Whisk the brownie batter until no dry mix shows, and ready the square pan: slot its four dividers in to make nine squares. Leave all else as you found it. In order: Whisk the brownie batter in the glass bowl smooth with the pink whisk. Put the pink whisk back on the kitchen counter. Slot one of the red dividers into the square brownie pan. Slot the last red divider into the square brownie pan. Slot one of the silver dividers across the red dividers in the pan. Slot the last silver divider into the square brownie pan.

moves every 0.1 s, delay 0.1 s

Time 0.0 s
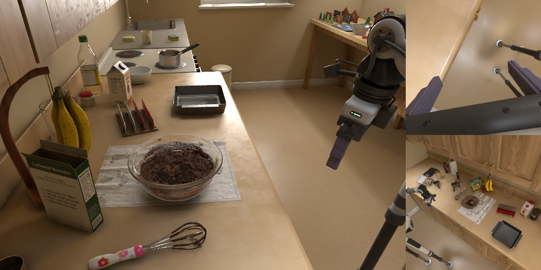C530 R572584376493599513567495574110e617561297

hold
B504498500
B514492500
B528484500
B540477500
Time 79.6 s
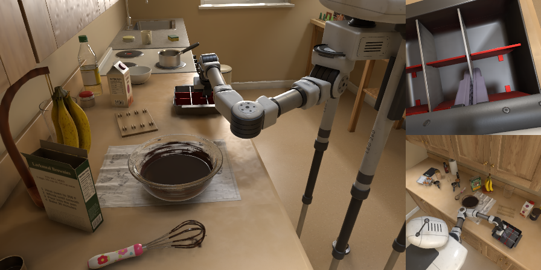C530 R504634557495586550600500508002e532599442

hold
hold
hold
R500500500500500500520
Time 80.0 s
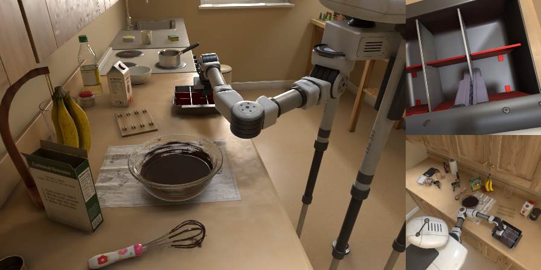C530 R504634557495586550600501508002e532599442

hold
hold
hold
hold
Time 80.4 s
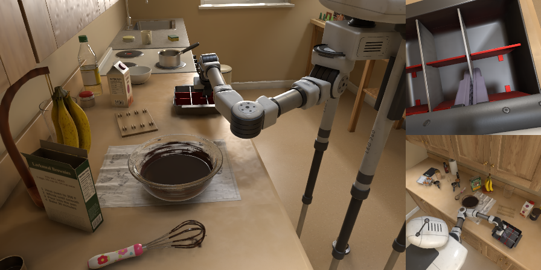C530 R504634557495586551600501508002e532599442

hold
hold
hold
hold
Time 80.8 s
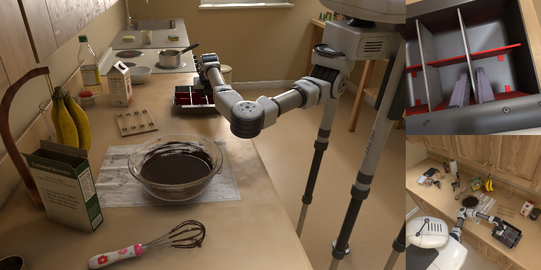C530 R504634557495586551600501508022e532599442

hold
R500498498
R501493494499500499500
R502481487
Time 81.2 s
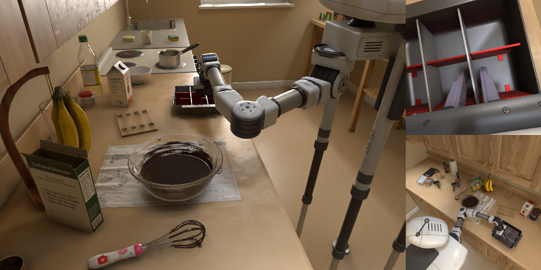C530 R504634556495586550600500508022e532599442

R504465479
R509451475500500500540
R516445476500500500540
R521445480500500500540
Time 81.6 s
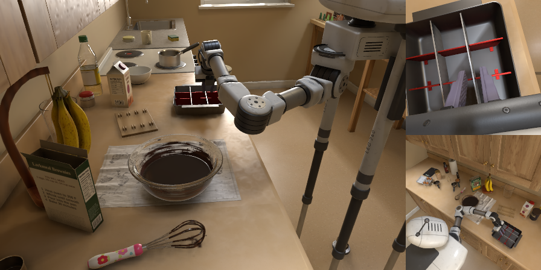C530 R506617548496587550600500509024e535592437

R524448484500500500540
R522457488500501500540
R516470491500501499540
R509484495500500499540
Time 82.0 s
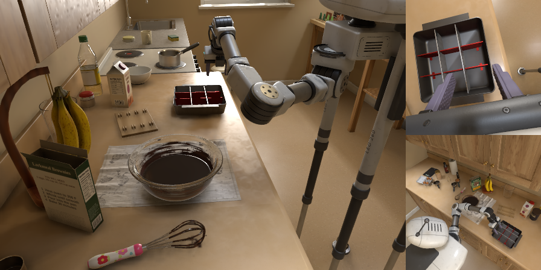C530 R515597541495586550600501508062e540581432

R503494498500500500540
R501499500500500500532
hold
hold
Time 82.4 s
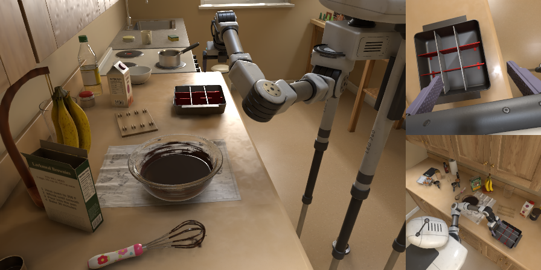C530 R517595540496587550600500508110e541579431

hold
hold
hold
hold
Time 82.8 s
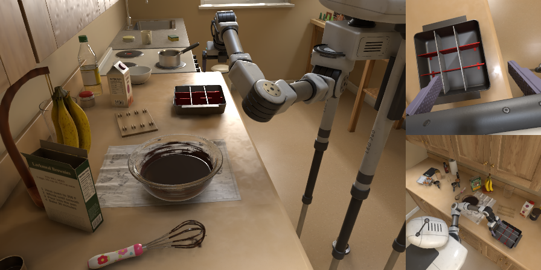C530 R517595540496587550600500508110e541579431

hold
hold
hold
hold
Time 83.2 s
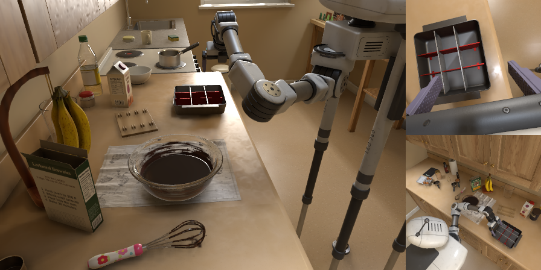C530 R517595540496586550600500508110e540579431

hold
hold
hold
hold
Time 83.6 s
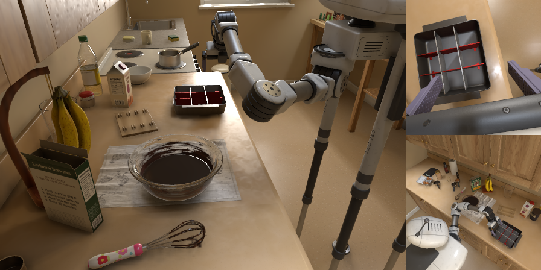C530 R517595540496586550600500508110e540579431

hold
hold
hold
hold
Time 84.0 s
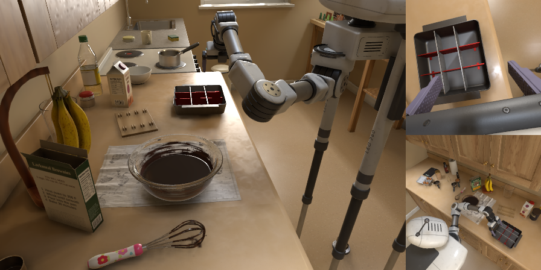C530 R517595540496586550600500508110e540579431

done
